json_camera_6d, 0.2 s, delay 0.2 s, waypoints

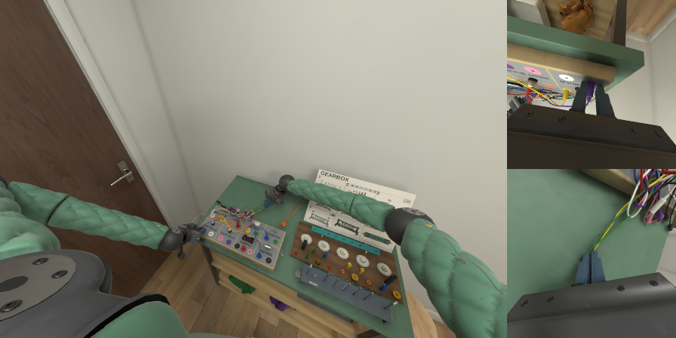R 77 218 1012, -50 69 52, -87 -40 -30, 3. L -263 311 858, 29 17 94, -91 -26 33, 16. Camera 827, 0 -78 -63
{"right": {"position": [0.077, 0.218, 1.012], "rotation": [-0.003, 0.598, -0.802, -0.867, -0.401, -0.296], "gripper": 0.003}, "left": {"position": [-0.263, 0.311, 0.858], "rotation": [-0.300, 0.951, -0.076, -0.909, -0.261, 0.325], "gripper": 0.016}}

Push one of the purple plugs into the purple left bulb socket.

{"right": {"position": [0.076, 0.217, 1.012], "rotation": [-0.001, 0.598, -0.801, -0.867, -0.400, -0.298], "gripper": 0.000}, "left": {"position": [-0.263, 0.294, 0.832], "rotation": [-0.301, 0.950, -0.084, -0.909, -0.259, 0.326], "gripper": 0.016}}
